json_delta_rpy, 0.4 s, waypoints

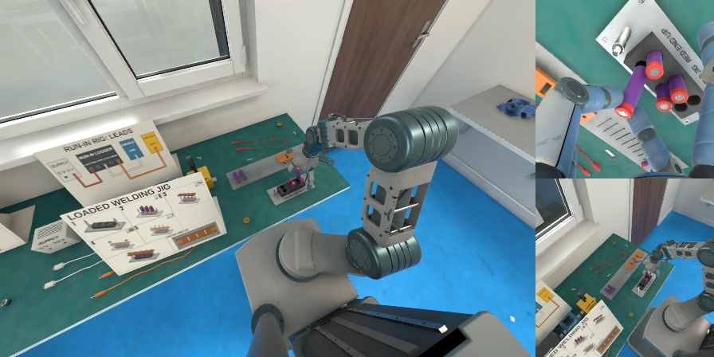R 389 -179 109, 22 2 -97, -7 100 0, 13, tips 0 -16 157, 98 0 155, 0 16 157, -99 0 156. Base. Head -23 57. Camera 4 136 772, 50 -21 -84, -39 -92 0

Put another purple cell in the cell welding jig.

{"arm": {"position": {"x": 3.0, "y": 0.0, "z": -10.5}, "rotation": {"roll": 0.0, "pitch": 0.5, "yaw": 0.0}, "grip": 0.00, "thumb": {"thumb_x": 0.0, "thumb_y": 2.9, "thumb_z": -0.9}, "index": {"index_x": 4.0, "index_y": 0.0, "index_z": -2.0}, "middle": {"middle_x": 0.0, "middle_y": -5.9, "middle_z": -1.9}, "ring": {"ring_x": -4.0, "ring_y": 0.0, "ring_z": -2.0}}, "head": {"pan": 0.0, "tilt": -0.1}}
